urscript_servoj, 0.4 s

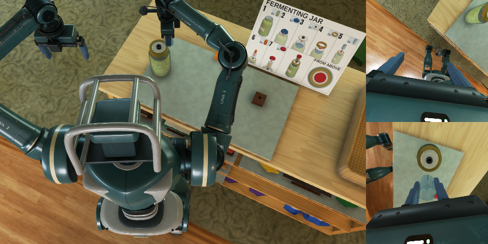R joints 115 17 -106 68 -65 91 135, 539 -87 264, 0 1 -100, 100 5 0, 35. L joints -21 137 56 100 138 -102 47, 352 222 418, 0 0 -100, 0 -100 0, 110. Torso joints 377. Base. Camera -239 -152 1292, 39 0 -92, 2 -100 0
servoj([2.0058, 0.2932, -1.8450, 1.1884, -1.1315, 1.5946, 2.3604]) # right
rq_move(173) # right
servoj([-0.3637, 2.3949, 0.9791, 1.7504, 2.4152, -1.7725, 0.8284]) # left
rq_move(0) # left
set_torso([0.377])
set_base([0.000, 0.000, 0.0000])

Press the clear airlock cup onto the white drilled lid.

servoj([1.9741, 0.1424, -1.8299, 1.0098, -1.1280, 1.6107, 2.3335]) # right
rq_move(197) # right
set_base([0.000, 0.000, -0.0001])
